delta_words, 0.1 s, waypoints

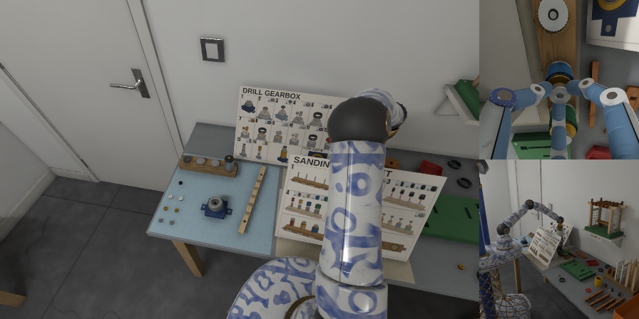R 414 666 490, 1 100 1, 71 -1 71, 20, tips 0 -18 146, 17 9 146, -15 8 146. Base. Camera 780, 0 78 63, 100 0 0

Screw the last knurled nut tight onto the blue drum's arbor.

R away 1 cw 43 close 14t500522487i471487480m528484480 B500500500
